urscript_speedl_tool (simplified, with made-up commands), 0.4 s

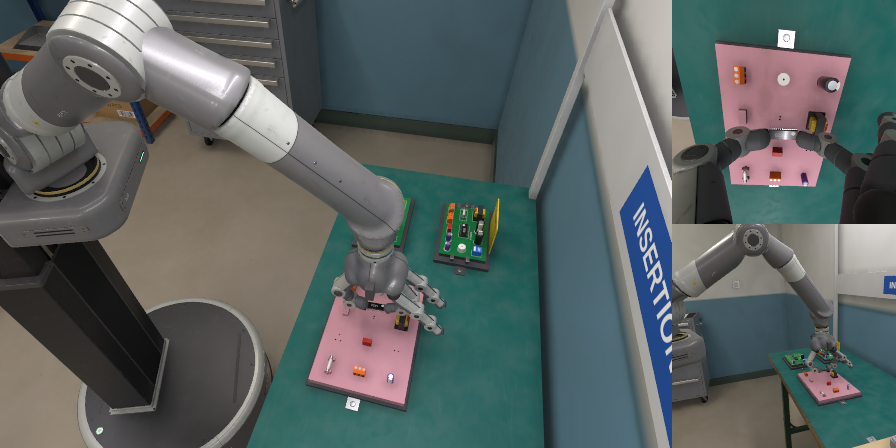R 49 747 473, 3 100 -1, 97 -4 -24, 30, tips 0 -29 157, 30 120 161, 0 25 160, -30 120 161. Camera 811, -3 73 69, 100 4 0

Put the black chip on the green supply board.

speedl(in_tool([0.246, -0.017, -0.025, 0.00, 0.05, -1.30]), a=5)
rq_move(228)
set_thumb([0.000, 0.000, 0.000])
set_index([0.000, 0.000, 0.000])
set_middle([0.000, 0.000, 0.000])
set_ring([0.000, 0.000, 0.000])
